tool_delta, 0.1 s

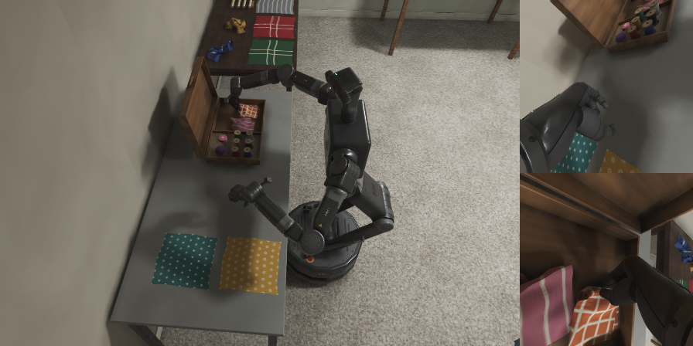R -158 1505 1702, 42 91 -3, -73 35 59, 0, tips 13 39 125, 17 52 126, 7 45 63, -10 43 56, -22 42 51. L -106 1384 933, 0 100 0, 66 0 -75, 22, tips 15 -21 125, 15 -72 126, 7 -44 74, -10 -40 66, -21 -39 59. Base. Camera 2336, -1 78 62, 100 2 0

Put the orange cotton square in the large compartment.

R504507497498501500500t506531486i507469484m500500500r500500500l500500500 L500500500500500500499t500500500i500500500m500500500r500500500l500500500 B500500500
